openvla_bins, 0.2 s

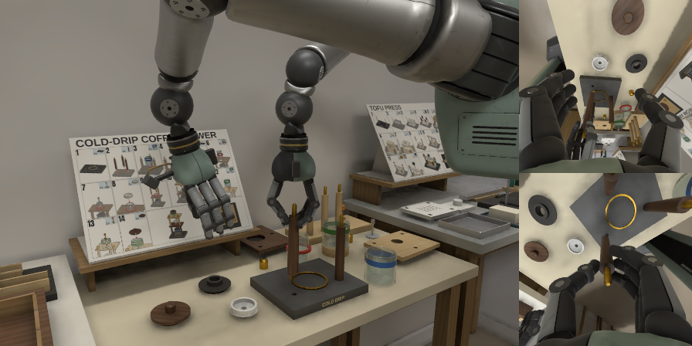R 72 97 848, 1 98 20, 100 -1 2, 17, tips 0 -16 145, 23 13 145, 0 19 147, -23 13 145. L -106 91 790, 23 92 33, -53 -17 83, 90, tips 0 55 145, 23 -53 147, 0 -53 147, -23 -53 147. Base. Camera 466, -1 -98 -20

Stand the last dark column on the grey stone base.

128 143 131 128 128 128 6 128 128 128 128 128 128 128 128 128 128 128 128 128 128 128 128 128 128 182 128 128 128 128 128 128 128 128 128 128 128 128 128 128 128
